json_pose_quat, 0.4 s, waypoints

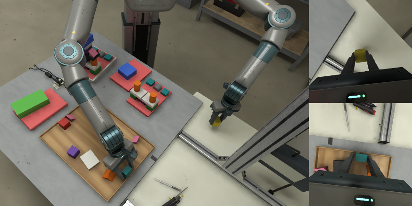R 799 -222 40, 21 17 -96, 63 -77 0, 56. L 632 272 66, 1 0 -100, 5 100 0, 38. Base. Camera 1087 -263 1015, -53 21 -82, 21 97 11
{"right": {"position": [0.799, -0.222, 0.040], "rotation": [0.047, -0.933, -0.332, -0.131], "gripper": 0.056}, "left": {"position": [0.632, 0.272, 0.066], "rotation": [0.003, 0.025, 1.000, 0.002], "gripper": 0.038}, "base": [0.000, 0.000, 0.000]}

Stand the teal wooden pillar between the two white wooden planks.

{"right": {"position": [0.799, -0.221, 0.039], "rotation": [0.046, -0.933, -0.333, -0.132], "gripper": 0.010}, "left": {"position": [0.632, 0.272, 0.067], "rotation": [0.003, 0.025, 1.000, 0.003], "gripper": 0.000}}
